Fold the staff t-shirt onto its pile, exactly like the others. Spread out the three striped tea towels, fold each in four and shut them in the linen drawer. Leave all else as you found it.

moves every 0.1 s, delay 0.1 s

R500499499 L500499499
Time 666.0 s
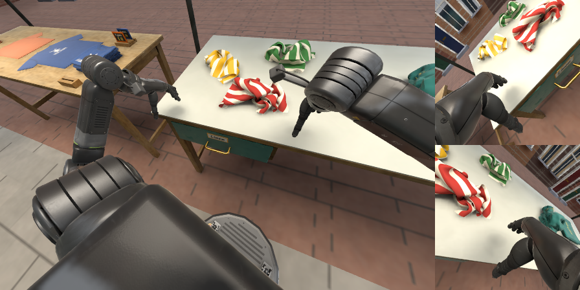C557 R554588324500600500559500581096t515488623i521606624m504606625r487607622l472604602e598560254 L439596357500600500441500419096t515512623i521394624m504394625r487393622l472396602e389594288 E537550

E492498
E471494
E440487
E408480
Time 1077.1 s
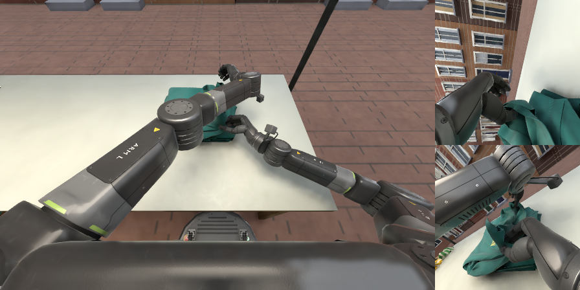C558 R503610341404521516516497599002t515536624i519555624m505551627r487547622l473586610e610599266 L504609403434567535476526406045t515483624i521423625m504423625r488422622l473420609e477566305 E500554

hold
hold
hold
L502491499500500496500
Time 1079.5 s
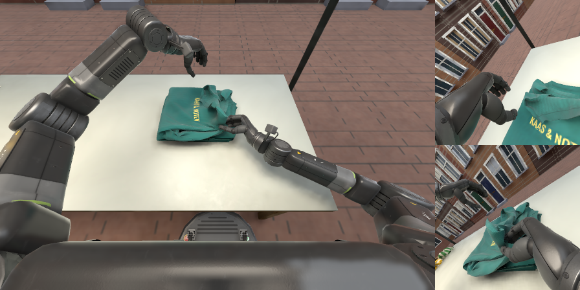C558 R503609341404521516516497599002t515536624i519555624m505551627r487547622l473586610e611599266 L476579382513597522437525426045t515483624i521423625m504423625r488422622l473420609e402564302 E500554

L475499490498509496500
L487499494499505498500
hold
L500499499
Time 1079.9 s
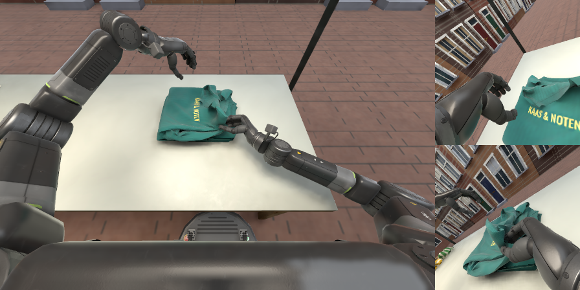C558 R503609341404521516516497599002t515536624i519555624m505551627r487547622l473586610e611599266 L469579380518596519432527432045t515483624i521423625m504423625r488422622l473420609e397565299 E500554

hold
L500499499
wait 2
L501499499
hold
L501499499
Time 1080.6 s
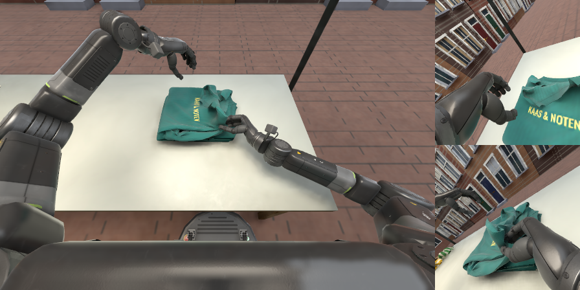C558 R503609341404521516516497599002t515536624i519555624m505551627r487547622l473586610e611599266 L469579380518597519432526431045t515483624i521423625m504423625r488422622l473420609e397565299 E500554

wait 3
Lt504498501i500496500m500499500
Lt529483498i501481499m500487502r499496501
Lt549462486i503459491m500461500r499483500l497491499
Lt547443468i505444476m500440488r496453491l492475492
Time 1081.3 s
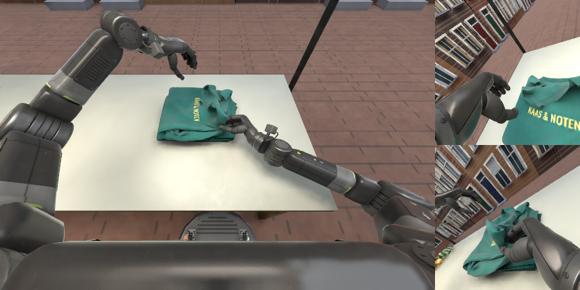C558 R503609341404521516516497599002t515536624i519555624m505551627r487547622l473586610e611599266 L470579380518597519432526431047t524479625i522416625m504420626r488421622l473420609e397565299 E500554

Lt519435456i504456474m500443477r496448483l490469486
Lt491448462i502479484m500465478r496456477l491470480
Lt483469477i501494494l495483486
Lt490489492i500497496m500494494r499490491l498492492
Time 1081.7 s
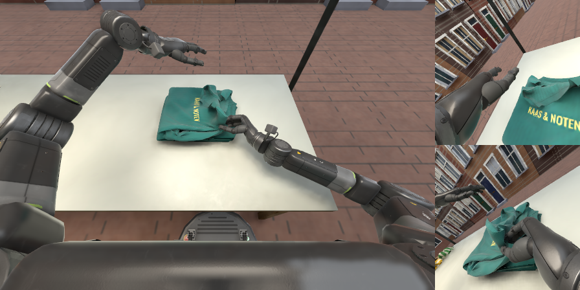C558 R503609341404521516516497599002t515536624i519555624m505551627r487547622l473586610e611599266 L470579380518597519432526431033t564403578i526360600m504350606r483361603l461384592e397565299 E500554

Lt495496498l499495495
L491502499499502501500t498499501
L476508499499505502500t498500501l500498498
L462515499498509504500
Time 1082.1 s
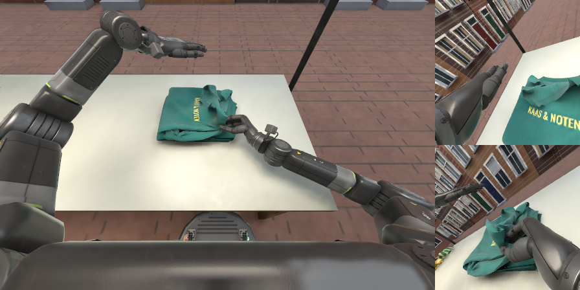C558 R503609341404521516516497599002t515536624i519555624m505551627r487547622l473586610e611599266 L467580380518597518430525433029t556396574i526357597m504346602r482355598l460377585e395566297 E500554

L454521498497512506500
L455523498497514506500
L462524498497514506500
L469525498496514506500
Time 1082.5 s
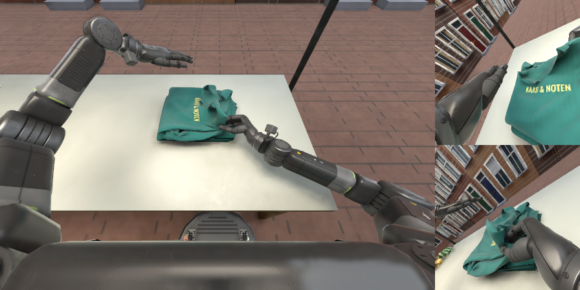C558 R503609341404521516516497599002t515536624i519555624m505551627r487547622l473586610e611599266 L449589379513599511418517445030t555396574i526357597m504346602r482355598l460377585e393568295 E500554

L476523498496514507500
L482523499497514507500
L488523499497514507500
L492524499497515507500
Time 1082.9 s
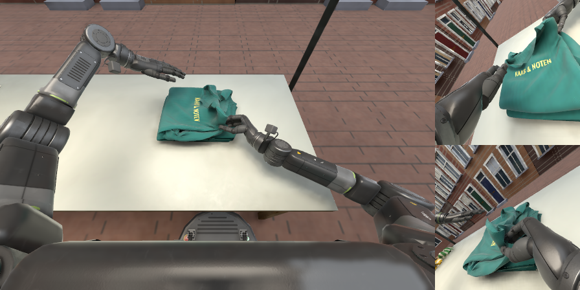C558 R503609341404521516516497599002t515536624i519555624m505551627r487547622l473586610e611599266 L440598378506600505409508460030t555396574i526357597m504346602r482355598l460377585e395568296 E500554

L496524499497515507500
L502524499497512506500
L510523499498507504500e515502508
L516520499e510504504
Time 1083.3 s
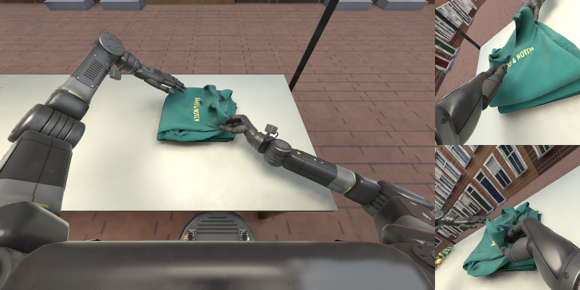C558 R503609341404521516516497599002t515536624i519555624m505551627r487547622l473586610e611599266 L438610378497600500402497481030t555396574i526357597m504346602r482355598l460377585e404568302 E500554

L518515499
L515510499
L508504499
hold
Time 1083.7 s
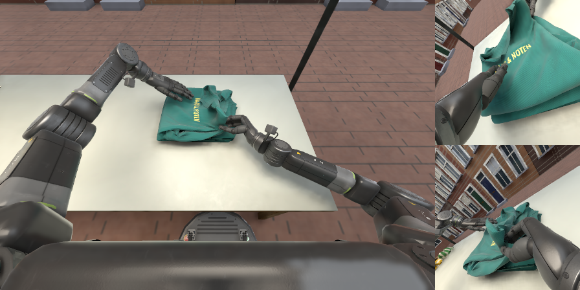C558 R503610341404521516516497599002t515536624i519555624m505551627r487547622l473586610e611599266 L444617378496600499402496482030t555396574i526357597m504346602r482355598l460377585e406571303 E500554

hold
hold
L504499499
L508500499
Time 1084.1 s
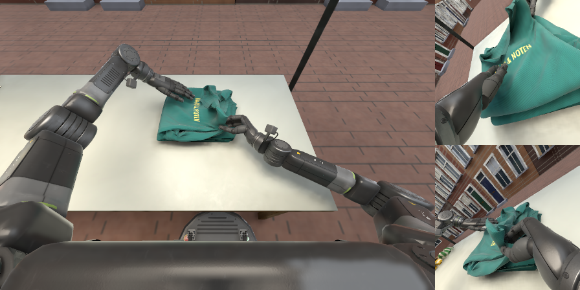C558 R503610341404521516516497599002t515536624i519555624m505551627r487547622l473586610e611599266 L444617378496600499402496481030t555396574i526357597m504346602r482355598l460377585e406571303 E500554

L512500500500501500500
L514500500
L516500500
L516500500
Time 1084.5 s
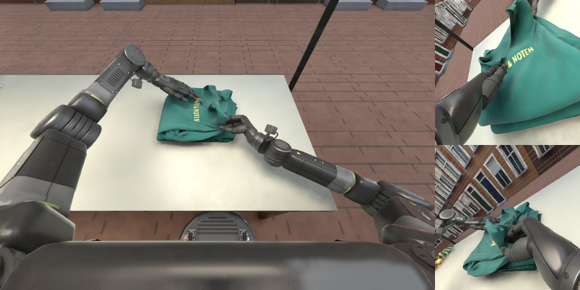C558 R503610341404521516516497599002t515536624i519555624m505551627r487547622l473586610e611599266 L450617379497600499402496482030t555396574i526357597m504346602r482355598l460377585e408571304 E500554

L515499500
L515498500
L515498500
L516498500
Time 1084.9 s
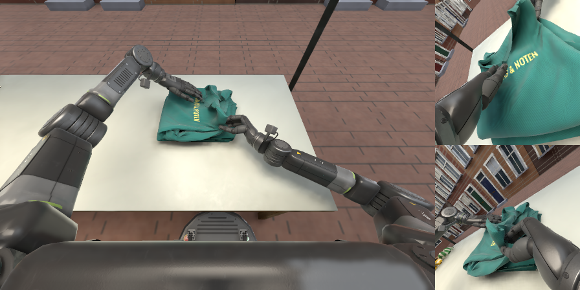C558 R503610341404521516516497599002t515536624i519555624m505551627r487547622l473586610e611599266 L457617379496600499402496482030t555396574i526357597m504346602r482355598l460377585e412572305 E500554

L516497500
L515496501
L513495501
L511493500
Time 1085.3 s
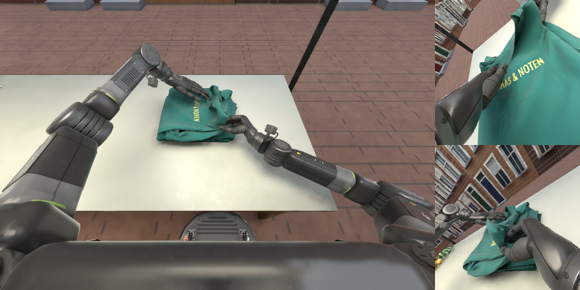C558 R503610341404521516516497599002t515536624i519555624m505551627r487547622l473586610e611599266 L462617380496600499402496482030t555396574i526357597m504346602r482355598l460377585e414571306 E500554

L509489499
L509486499
L509485500
L510486500
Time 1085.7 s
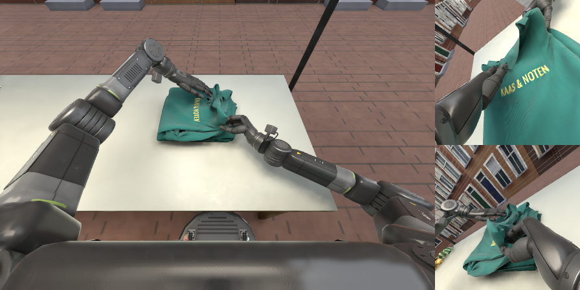C558 R503610341404521516516497599002t515536624i519555624m505551627r487547622l473586610e611599266 L467612380496600499402496482030t555396574i526357597m504346602r482355598l460377585e417569308 E500554

L511489500
L512491500
L514492501
L515493501
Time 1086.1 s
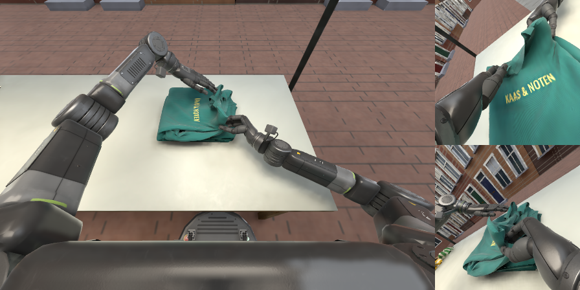C558 R503610341404521516516497599002t515536624i519555624m505551627r487547622l473586610e611599266 L472608381497600499402496482030t555396574i526357597m504346602r482355598l460377585e420567309 E500554

L515496500
L514498500e508496503
L513500500
L514502501
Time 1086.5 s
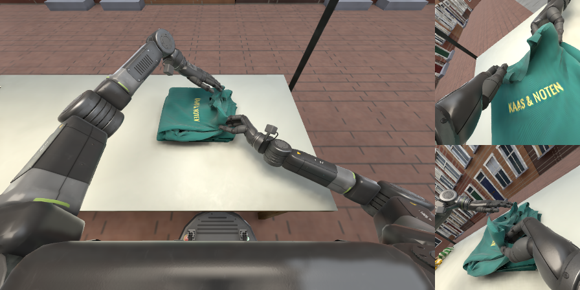C558 R503609341404521516516497599002t515536624i519555624m505551627r487547622l473586610e611599266 L478607381496600499402496482030t555396574i526357597m504346602r482355598l460377585e424566311 E500554

L515503500
L514504500
L514505500
L513505500
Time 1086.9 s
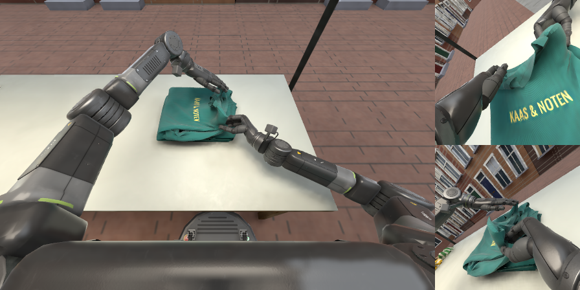C558 R503609341404521516516497599002t515536624i519555624m505551627r487547622l473586610e611599266 L484609382496600499402496482030t555396574i526357597m504346602r482355598l460377585e429566312 E500554

L513506500
L513506500
L513506499
L513505499
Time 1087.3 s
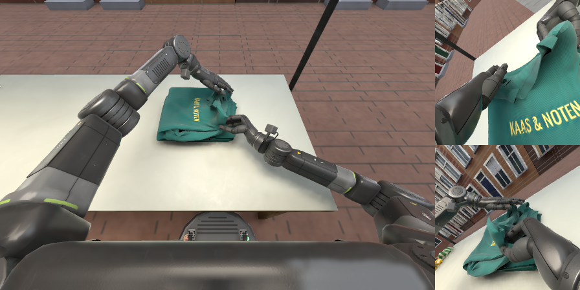C558 R503609341404521516516497599002t515536624i519555624m505551627r487547622l473586610e610599266 L489612382496600499402496482030t555396574i526357597m504346602r482355598l460377585e433567312 E500554

L514504500
L514503500
L514503500
L513503500
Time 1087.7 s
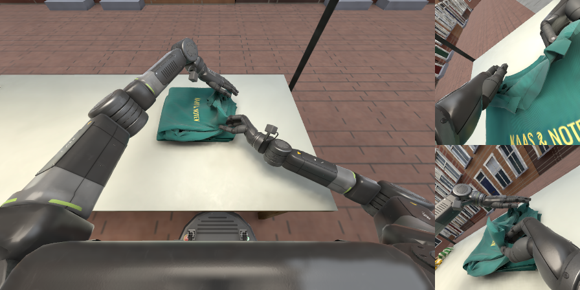C558 R503609341404521516516497599002t515536624i519555624m505551627r487547622l473586610e610599266 L496614382496600499402496482030t555396574i526357597m504346602r482355598l460377585e440567313 E500554

L514502499
L513500499
L511500499
L508499500
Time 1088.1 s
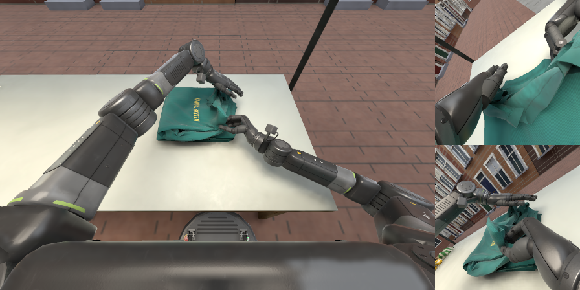C558 R503609341404521516516497599002t515536624i519555624m505551627r487547622l473586610e610599266 L502615383496600499402496482030t555396574i526357597m504346602r482355598l460377585e445566313 E500554

L504499499
L501499499
hold
hold
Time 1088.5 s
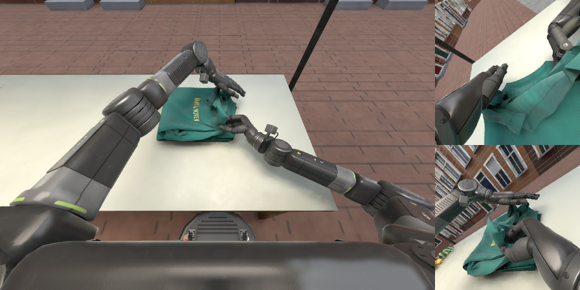C558 R503609341404521516516497599002t515536624i519555624m505551627r487547622l473586610e610599266 L503616383496600499402496482030t555396574i526357597m504346602r482355598l460377585e447566313 E500554

hold
L496488498
L492477498
L487468499
L484466498500499499500e481486502
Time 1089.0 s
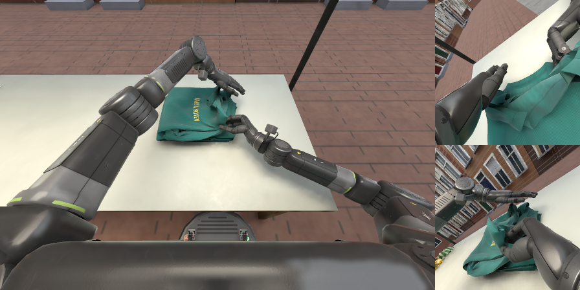C558 R503609341404521516516497599002t515536624i519555624m505551627r487547622l473586610e610599266 L502611383496600500402496482030t555396574i526357597m504346602r482355598l460377585e444565313 E500554

L480467497501497496500
L476472495502495493500
L473476494503494490500
L471478493503494488500
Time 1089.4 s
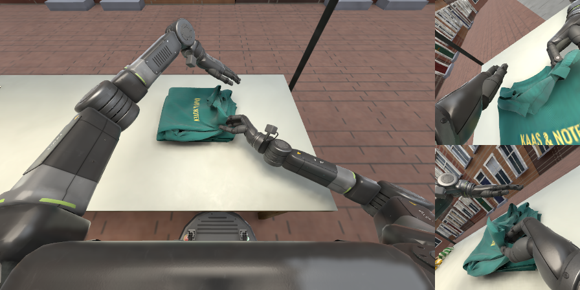C558 R503610341404521516516497599002t515536624i519555624m505551627r487547622l473586610e610599266 L494599382501600501402502479030t555396574i526357597m504346602r482355598l460377585e432562313 E500554

L468481491503493487500
L467484490503493488500
L471489490502494491500
L479493492501496493500
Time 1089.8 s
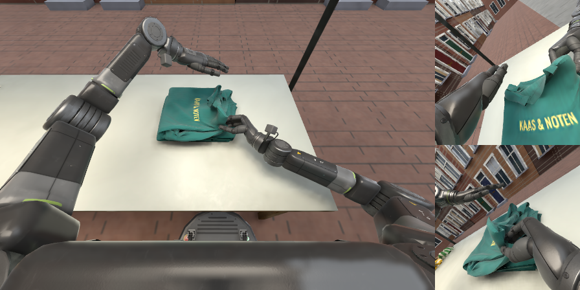C558 R503609341404521516516497599002t515536624i519555624m505551627r487547622l473586610e611599266 L482591379518598507407519470030t555396574i526357597m504346602r482355598l460377585e413568307 E500554

L489496495
hold
L500499499500500500500
hold
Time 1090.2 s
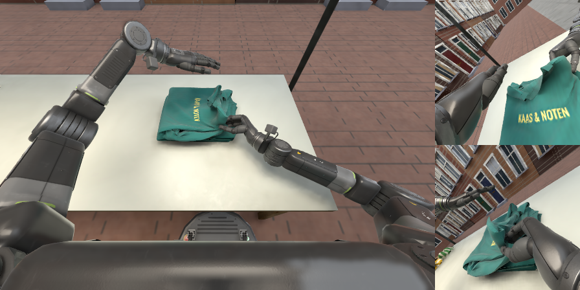C558 R503609341404521516516497599002t515536624i519555624m505551627r487547622l473586610e611599266 L477589377524597509409526466030t555396574i526357597m504346602r482355598l460377585e407571303 E500554

hold
Lt503502501i500501502m500501501
Lt519519512i499508510m500506506r501502502
Lt521547530i496522520m500521516r502509509l502503504
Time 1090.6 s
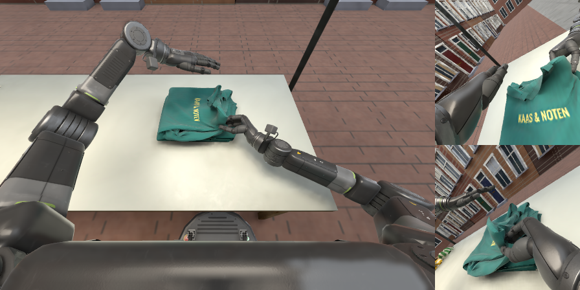C558 R503609341404521516516497599002t515536624i519555624m505551627r487547622l473586610e611599266 L477589377524597509409526466030t557398575i526357598m504347603r482355598l460377585e407571303 E500554

Lt500575544i495532523m500533519r503519515l505507509
Lt457589539i496523515m500534514r504524517l509513513
Lt446570521i498517508m500523508r503526514l509515513
Lt457537505m500514503r502519508l506510507
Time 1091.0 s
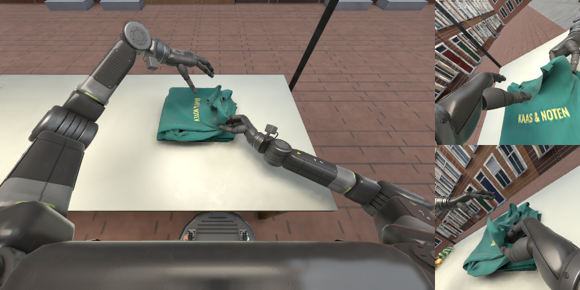C558 R503609341404521516516497599002t515536624i519555624m505551627r487547622l473586610e611599266 L477589377524597509409526466091t538494626i521390622m504387624r487382618l469390598e407571303 E500554

Lt480518497r501511504l503505504
Lt490508497
L500499499t495499500i500508502m500504500r500504501l501502502
L501501499500500499500t497490500i500513501m500509500r500509500l501507504
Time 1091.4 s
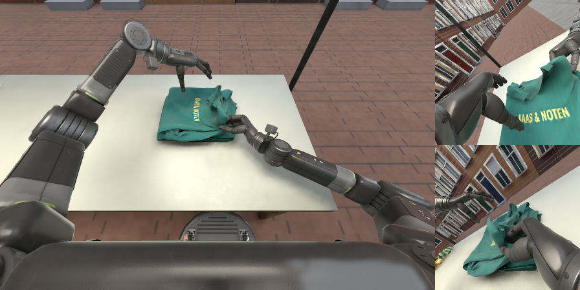C558 R503609341404521516516497599002t515536624i519555624m505551627r487547622l473586610e611599266 L477589377524597509409526466096t516510624i521396624m504394625r487394622l472395602e407571303 E500554

L502503499501499498500t499485501i500515501m500512500r500512500l501509505
L502505498501499498500t499488500i500511500m500512500r500511500l500509504
L502505498501499498500t499489500i500512500m500512500r500512500l500510504e497504497
L503506498501498497500t500489500i500512500m500512500r500512500l500508503e496504496
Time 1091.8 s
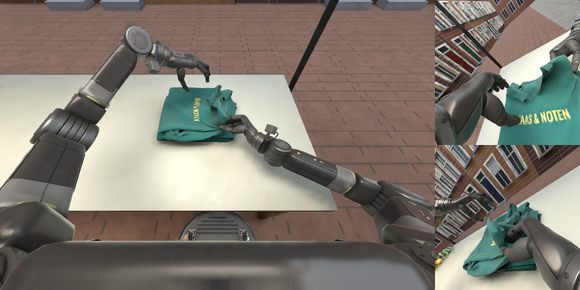C558 R503610341404521516516497599002t515536624i519555624m505551627r487547622l473586610e611599266 L478591377526596510410528466068t515494624i521414626m504409625r488408622l472407608e406573302 E500554

L503506498501498497500t500490500i500504500m500512500r500512500l500509501
L503507498501499497500t500497500i500504500m500505500r500505500l500505500
L503507498502499497500t500498500m500505500r500505500l500503500
L503506498502498497500i500502500m500501500l500504500
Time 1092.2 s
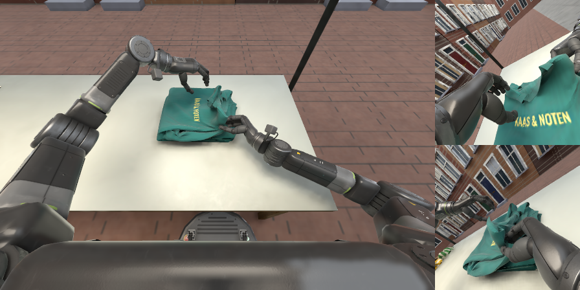C558 R503610341404521516516497599002t515536624i519555624m505551627r487547622l473586610e611599266 L479594377530595512412532464051t515486625i521421626m504419625r488419622l472416609e405575301 E500554

L503506498501498497500t501489498i500506499m500504499r500503500
L504506498501499497500t500500499i500501500m500501500
L504507498501499497500t500491499i500505500m500504500
L503507498501498497500t500504501i500498501m500500501
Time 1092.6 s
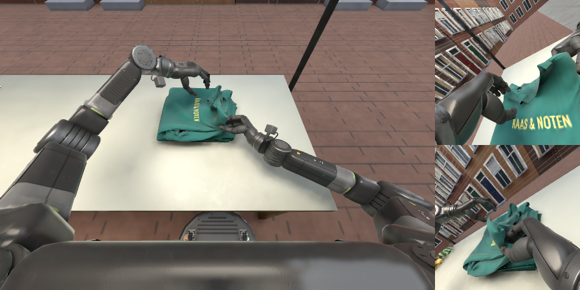C558 R503610341404521516516497599002t515536624i519555624m505551627r487547622l473586610e611599266 L481597377533593515415537463043t515481623i521425625m504422625r488422622l472420609e404579299 E500554

L503506498501498498500i500498500
L503506498502499498500m500499500
L503506498502499497500t500502500
L502505498
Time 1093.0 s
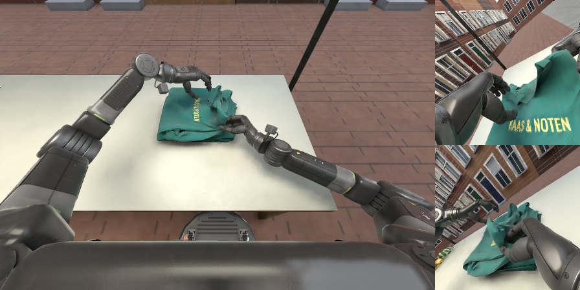C558 R503610341404521516516497599002t515536624i519555624m505551627r487547622l473586610e611599266 L482600376536592517417540462046t515484624i521423625m504423625r488422622l472420609e404582297 E500554

L502504499500499498500
hold
hold
hold
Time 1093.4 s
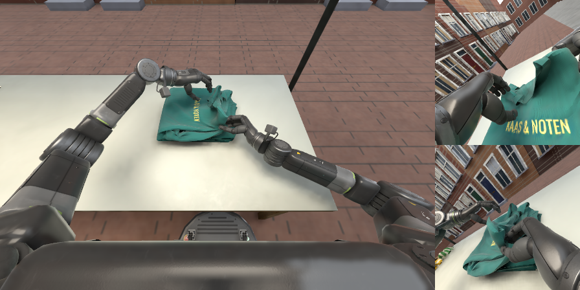C558 R503610341404521516516497599002t515536624i519555624m505551627r487547622l473586610e611599266 L483602376538591518418542461046t515484624i521423625m504423625r488422622l472420609e404584296 E500554

L502502499
L504505499
L505508500
L506509501
L507510501
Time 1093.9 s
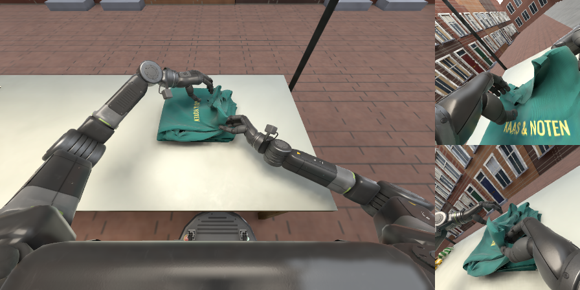C558 R503610341404521516516497599002t515536624i519555624m505551627r487547622l473586610e611599266 L485605377538591518418542461046t515484624i521423625m504423625r488422622l472420609e406585297 E500554

L508510501
L507509501
L506510501
L505508501
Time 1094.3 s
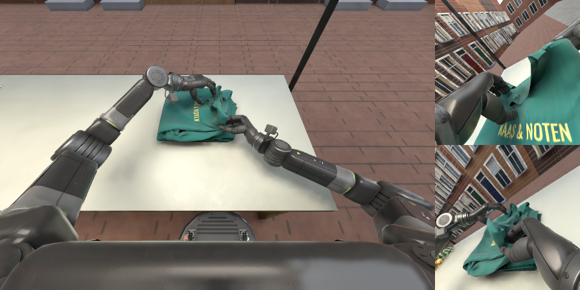C558 R503610341404521516516497599002t515536624i519555624m505551627r487547622l473586610e611599266 L488609377538591518418542461046t515484624i521423625m504423625r488422622l472420609e408587297 E500554

L505506500
L502502500
hold
hold
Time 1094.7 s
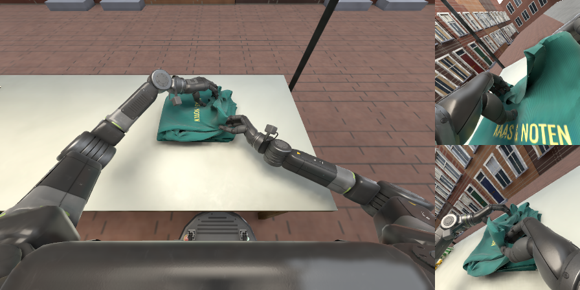C558 R503610341404521516516497599002t515536624i519555624m505551627r487547622l473586610e610599266 L489612378538591518418542461046t515484624i521423625m504423625r488422622l472420609e410588297 E500554

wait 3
Lt500495500i500505500m500505500r500505500l500504500
hold
Lt500495500i500505500m500505500r500505500l500504500
Lt500496500i500505500m500505500r500505500l500505500
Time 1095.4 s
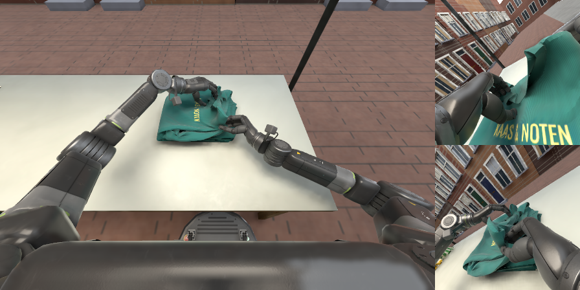C558 R503610341404521516516497599002t515536624i519555624m505551627r487547622l473586610e611599266 L489612378538591518418542461038t515480624i521427625m504427625r488426622l472423609e410588297 E500554

Lt500496500i500505500m500505500r500505500
Lt500496500i500505500m500505500r500505500l500505500
Lt500496500i500505500m500505500r500506500l500505500
Lt500496500i500505500m500505500r500506500l500505500
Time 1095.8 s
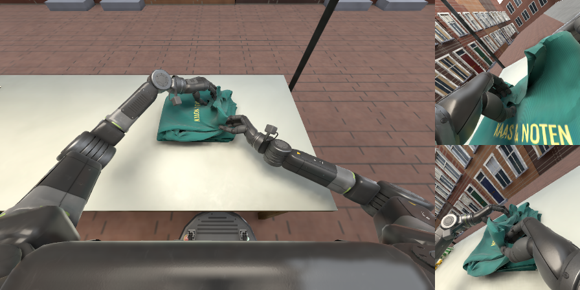C558 R503610341404521516516497599002t515536624i519555624m505551627r487547622l473586610e610599266 L489612378538591518418542461029t515476624i521433625m504433625r488431622l472428609e410588297 E500554

Lt500496500i500505500m500505500r500506500l500505500
Lt500495500i500505500m500505500r500506500l500506500
Lt500495500i500505500m500505500r500506500l500506500
Lt499495500i500505500m500505500r500506500l501506500
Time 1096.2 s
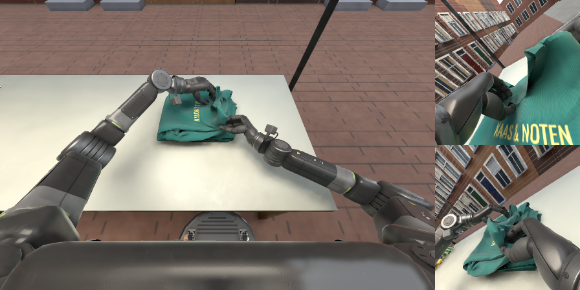C558 R503610341404521516516497599002t515536624i519555624m505551627r487547622l473586610e610599266 L489612378538591518418542461018t516471624i521439625m504439625r488439622l472435609e410588297 E500554

Lt499495500i500505500m500505500r500506500l501506500
Lt500495500i500506500m500505500r500506500l500506500
Lt500495500i500506500m500505500r500506500l500506500
Lt500495500i500506500m500505500r500506499l500506500
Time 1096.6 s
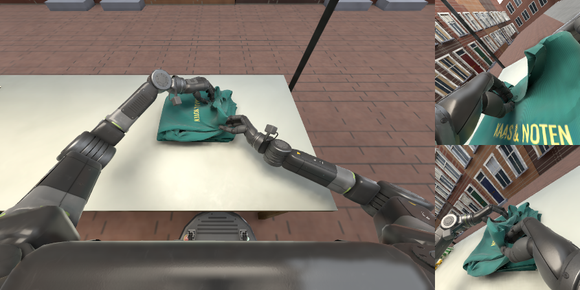C558 R503610341404521516516497599002t515536624i519555624m505551627r487547622l473586610e610599266 L489612378538591518418542461004t515465625i521446626m504446626r488447622l472444609e410588297 E500554

Lt500495500i500507499m500506500l500506500
Lt500493499m500506499r500503500
Lt500492499
Lt501490497i500506498m500502498
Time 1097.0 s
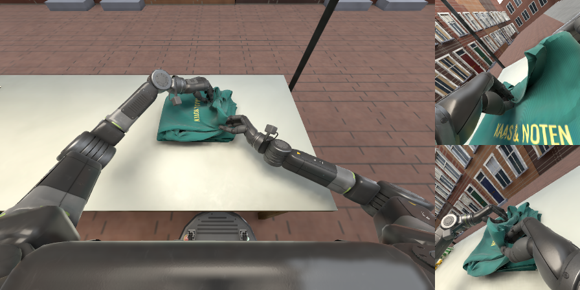C558 R503610341404521516516497599002t515536624i519555624m505551627r487547622l473586610e610599266 L489612378538591518418542461000t515463625i521449626m504451626r487452621l472450610e410588297 E500554

Lt502478492i499513495m500505497
Lt503468485i498519492m501509495
Lt504467483i497520491
hold
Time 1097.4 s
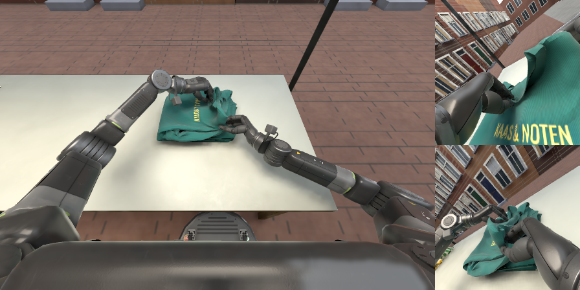C558 R503610341404521516516497599002t515536624i519555624m505551627r487547622l473586610e610599266 L489612378538591518418542461000t515461625i521449626m504452625r487453622l472451610e410588297 E500554

Lt504467484
hold
Li498520491
hold
L501496499
L502493500m500509496
L504488500
L505486501t504466483m501509495
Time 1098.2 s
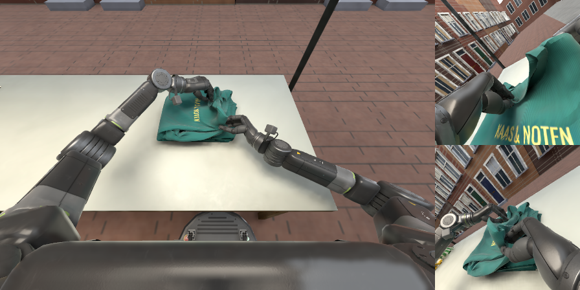C558 R503610341404521516516497599002t515536624i519555624m505551627r487547622l473586610e611599266 L490611378538591518418542461000t515461625i522450626m504453625r487453622l472451610e410588297 E500554

L507485501
L508486502
L509487502500500501500
L509488502
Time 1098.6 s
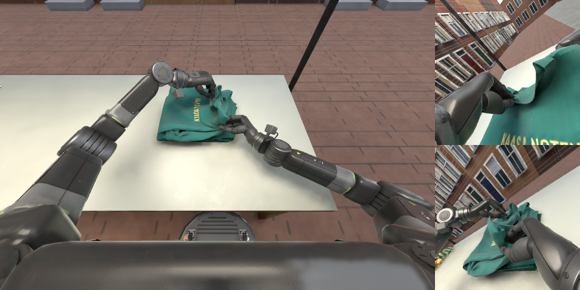C558 R503610341404521516516497599002t515536624i519555624m505551627r487547622l473586610e610599266 L493605379538591518418542461000t516460625i522450626m505454625r487453622l472451610e412584300 E500554

L511489502500500502500
L512490503499500503500
L514490504498500504500
L514492504498500504500
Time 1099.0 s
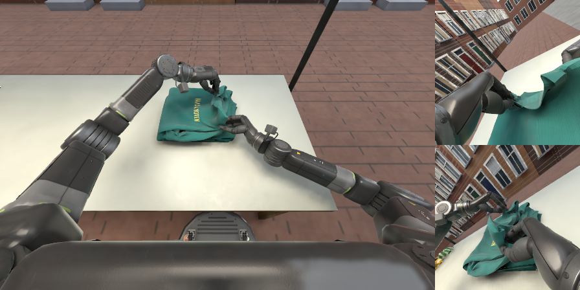C558 R503610341404521516516497599002t515536624i519555624m505551627r487547622l473586610e610599266 L498601381535592517417539460000t516460625i522450626m505454625r487453622l472451610e417580304 E500554

L514494503499500503500e512488509
L511495503
L507496502500500501500
hold
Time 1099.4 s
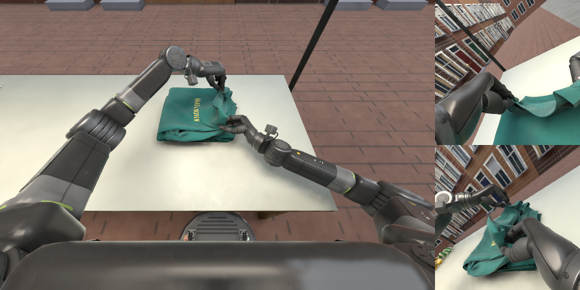C558 R503610341404521516516497599002t515536624i519555624m505551627r487547622l473586610e610599266 L502599382531594515415535460000t516460625i522450626m505454625r487453622l472451610e420577307 E500554

hold
hold
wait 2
L504500500499500501500
L509501501499501503500
